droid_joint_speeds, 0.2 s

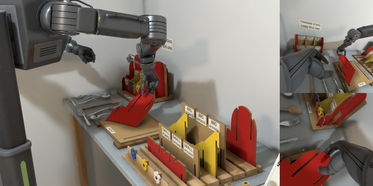R joints 77 31 -105 80 75 -61 47, 526 -136 91, -47 -7 -88, 87 13 -47, 40, tips 13 13 104, 20 65 106, 6 66 106, -8 34 56, -18 33 50. L joints 24 53 -32 103 103 -53 13, 467 150 223, -35 -72 -59, -92 40 5, 14, tips 13 -21 105, 13 -57 106, 5 -37 62, -8 -34 55, -18 -33 50. Torso joints 826. Base. Camera -703 -1165 612, 72 62 -31, 64 -77 -6

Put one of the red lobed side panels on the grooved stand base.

[0.19, 0.30, 0.01, 0.70, -0.24, -0.14, 0.51, 0.50, 0.000, 0.000, 0.000, 0.000, 0.000, 0.000, 0.000, 0.000, 0.000, 0.000, 0.000, 0.000, 0.000, 0.000, 0.000, 0.00, 0.00, 0.00, 0.00, 0.00, 0.00, 0.00, 0.82, 0.000, 0.000, 0.000, 0.000, 0.000, 0.000, 0.000, 0.000, 0.000, 0.000, 0.000, 0.000, 0.000, 0.000, 0.000, 0.001, 0.000, 0.000, 0.00]
